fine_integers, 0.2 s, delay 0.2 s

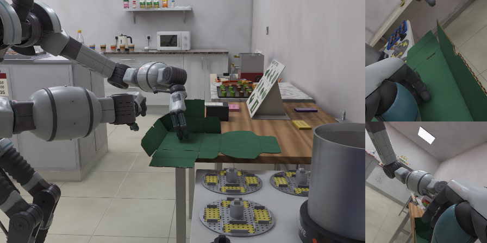R 571 -139 177, 7 66 -75, 9 74 66, 43, tips 21 27 153, 30 89 154, 6 90 155. L 721 48 75, 22 -1 -97, -6 100 -3, 43, tips 21 -26 153, 30 -90 154, 6 -90 154. Base. Camera 798 -1400 492, -5 97 -25, 100 5 -1
57068,-13895,17680,1638,29060,10995,4273,2126,2670,15283,2993,8945,15448,596,9021,15477,72127,4795,7460,-945,29152,-297,4344,2093,-2636,15319,3031,-9033,15419,575,-9007,15450,0,0,0

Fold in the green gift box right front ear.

55750,-13491,12839,1652,29070,11076,4374,2138,2586,15290,3000,8981,15454,600,9031,15498,72130,4780,6067,-903,29227,-537,4402,2453,-2596,15331,3102,-9148,15445,578,-8957,15498,-2,-4,-2
